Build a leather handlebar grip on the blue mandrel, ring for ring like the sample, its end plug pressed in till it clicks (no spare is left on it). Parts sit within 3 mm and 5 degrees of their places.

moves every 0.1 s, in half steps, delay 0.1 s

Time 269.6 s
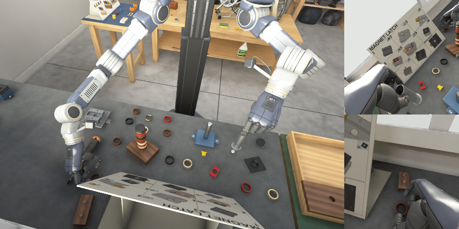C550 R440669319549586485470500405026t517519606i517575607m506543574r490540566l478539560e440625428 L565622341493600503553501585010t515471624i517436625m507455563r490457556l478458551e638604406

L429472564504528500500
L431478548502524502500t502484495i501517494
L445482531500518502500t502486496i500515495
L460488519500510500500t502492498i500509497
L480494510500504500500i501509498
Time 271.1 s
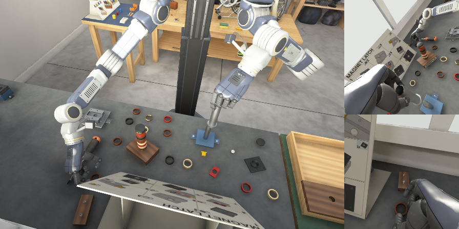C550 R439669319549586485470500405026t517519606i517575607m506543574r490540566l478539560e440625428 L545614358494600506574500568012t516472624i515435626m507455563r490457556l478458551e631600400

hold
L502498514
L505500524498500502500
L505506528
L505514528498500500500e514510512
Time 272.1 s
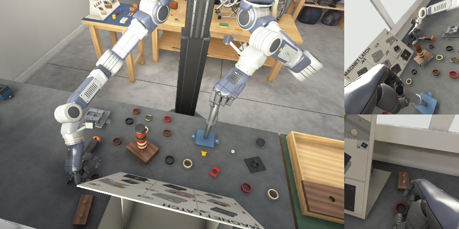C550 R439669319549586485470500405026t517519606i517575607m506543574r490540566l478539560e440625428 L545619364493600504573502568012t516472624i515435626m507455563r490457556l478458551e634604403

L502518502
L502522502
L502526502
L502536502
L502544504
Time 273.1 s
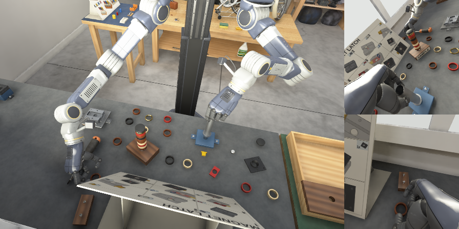C550 R439669319549586485470500405026t517519606i517575607m506543574r490540566l478539560e440625428 L546639364493600505574502568012t516472624i515435626m507455563r490457556l478458551e635616410

L500524502t500501500i500499500
L502512502t500502500i500498500
Lt500503500i500497500
Lt500504500i500496500
Lt500511500i500489500m500501505r500502504l501502502
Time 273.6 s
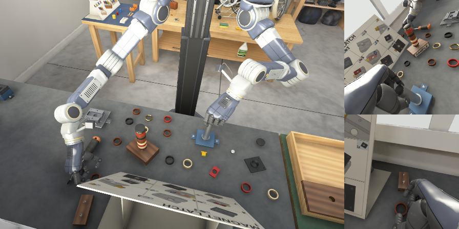C550 R439669319549586485470500405026t517519606i517575607m506543574r490540566l478539560e440625428 L545645364493600504573502568015t516474624i515433625m507455563r490457556l478458551e635619412

Lt500510500i500489500m500502507l500501503
Lt500508500i500491500r500501502l500501501
Lt500509501i500489501m500500504r500500501l500500501
Lt500517501i500482500m500500503r500500502l500500501
Lt500523499i500478498m500499504r500500503
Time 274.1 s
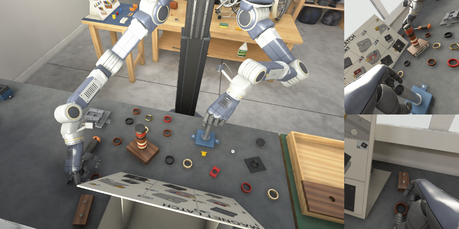C550 R439669319549586485470500405026t517519606i517575607m506543574r490540566l478539560e440625428 L546645364493600504573502568034t515487625i515418626m507457570r490458559l478459553e635619412

L500500502t500520497i500482497r500500504l500500502
Lt500512498m500499502l501502504
hold
Lr500500502l501501503
hold
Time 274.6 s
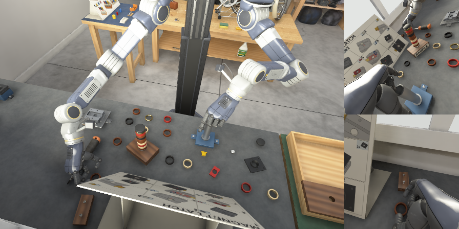C550 R439669319549586485470500405026t517519606i517575607m506543574r490540566l478539560e440625428 L545645364493600504573502568072t515512623i515394623m507456574r490459563l479461557e635620412

Ll500500501
L502498502t500493502i500507502r500501501l500500501
R500498500 L500482504t500485502i500517501r500501501
R498498500 L496464504t500485500i500517498
R500498500 L480466504500498502500t500490497i500512493
L462480507504496504500t500493492i501512483
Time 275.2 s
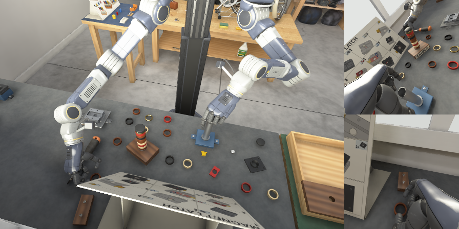C550 R439669318549586485470500405026t517519606i517575607m506543574r490540566l478539560e440625427 L544641364493600504573502568048t516497624i515412623m507456574r490459566l479461559e635618411

L442506509508490512500t500490486i501511486e468506481
L426532512514484518500t500490485i500504492
L420552514517480522500t500494491i500503498
L420562514517480522500t500495495
L422564514519480524500t500498499i500499500
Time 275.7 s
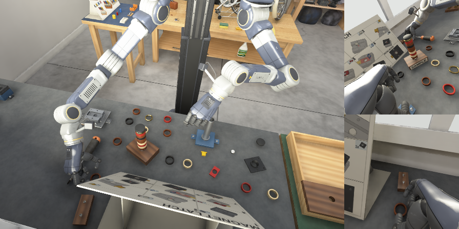C550 R439669318549586485470500405026t517519606i517575607m506543574r490540566l478539560e441625427 L525648367478596514563503577030t516485608i516424608m507456574r490459566l479461559e624622407

L424566514519478524500t500496499i500502499e452550519
L432564514517480522500t500498499i500501499e458544521
L442560511512482518500e463540525
L462550507508486514500e473530523
L482538504504492510500
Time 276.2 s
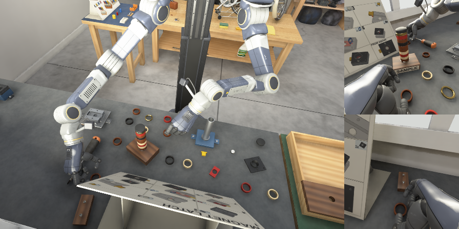C550 R439669318549586485470500405026t517519606i517575607m506543574r490540566l478539560e440625427 L505665370457587523548500588025t516481606i516425607m507456574r490459566l479461559e612635412

L494522504502496504500
L500508502
hold
hold
L502510502
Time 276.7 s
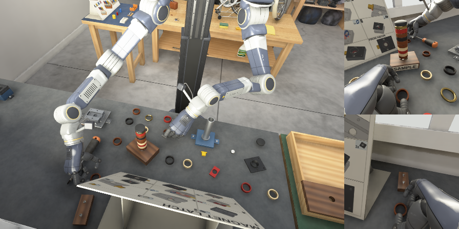C550 R439669318549586485470500405026t517519606i517575607m506543574r490540566l478539560e441625427 L503669370454586524546500589025t516481606i516425607m507456574r490459566l479461559e610638415

L502520502
L502524502
L502524502t501497500i501504500
L502518502t501496500i501505500
L502508502
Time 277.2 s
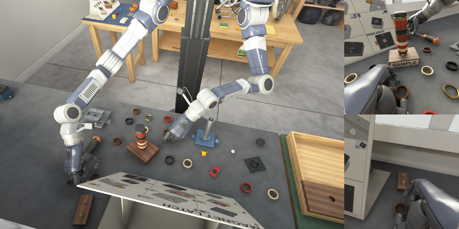C550 R439669318549586485470500405026t517519606i517575607m506543574r490540566l478539560e441625427 L503675371454586524546500589023t516480606i517427607m507456574r490459566l479461559e610640417

L502502502i500505500
Lt500499500i500505500
Lt500503500i499500500
Lt499500499i500501499m500500499r500500499l500499499
Lt499498499i500502499m500500497r500500497l501500497
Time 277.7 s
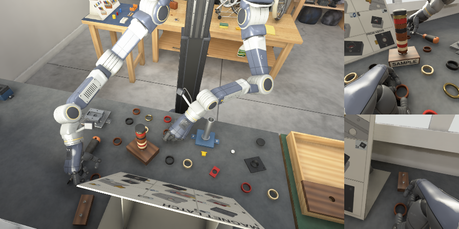C550 R439669318549586485470500405026t517519606i517575607m506543574r490540566l478539560e441625427 L503676371454586524546500589020t517479606i517431608m507456574r490459566l479461559e609640417

Lt500496500i501504499
Li501504499m500500497r500500497l501499497
Lt501496500i501505499m500500497r500500497l501500497
Lt500496499m500500497l500500498
L502494502m500500497r500500497l500500498
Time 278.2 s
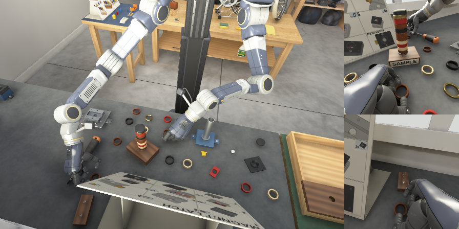C550 R439669318549586485470500405026t517519606i517575607m506543574r490540566l478539560e441625427 L503676371454586524546500589018t517477607i518432608m507456569r490460561l479461555e609640417

L502486502m500500497l500499498
L502472502t499498499i500504499m500500497r500499498
L502456502t499499499m500500499
L508436502500496502500m500500501r499499500l500500501e508482480
L516420500500494502500t500499499r499500501e511476478
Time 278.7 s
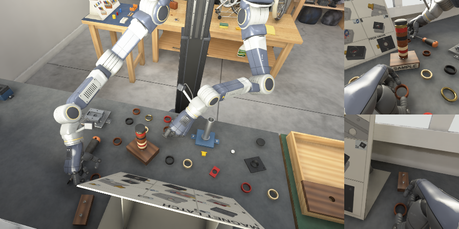C550 R439669318549586485470500405026t517519606i517575607m506543574r490540566l478539560e441625427 L503668371454586523545500589018t517477607i517431608m507456566r490459559l479460553e610639416

L530412497500494500500m500500502e516476480
L544414497500492500500r500500501l500500501e524476483
L560422493500492500500t500498499
L572432490500494500500i501505498m500500499r500499499
L580442490502494500500t500497499m500500498l500499499
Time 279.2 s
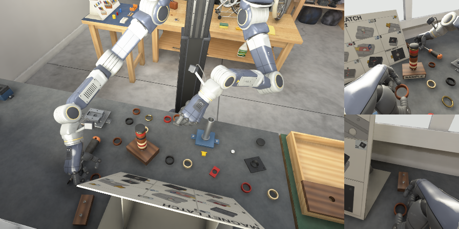C550 R439669318549586485470500405026t517519606i517575607m506543574r490540566l478539560e440625427 L515646368452586519539501592018t517477607i517432608m507456568r490459560l478460554e616633412

L586452490502492500500t500497498i501506498m500500497r500499498l500499498
L588460488500492500500t500496498r500499498e548488521
L586468488500494500500m500499498r500499498l501499498e549488523
L576482490500496500500t499497498i501505498
L560496493500496500500t499498499
